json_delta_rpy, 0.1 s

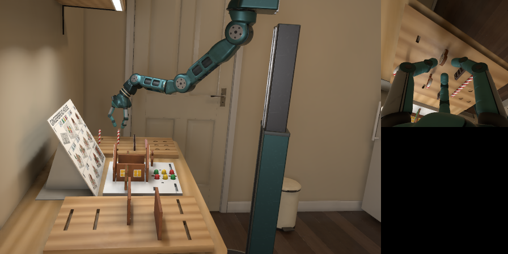R 643 -110 100, 3 1 -100, -95 -30 -4, 34, tips 0 -25 153, 22 13 153, -21 12 153. Base. Camera 64 1557 513, 12 -97 -22, -99 -14 7

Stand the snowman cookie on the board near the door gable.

{"arm": {"position": {"x": 0.6, "y": -0.3, "z": -10.3}, "grip": 0.22}}
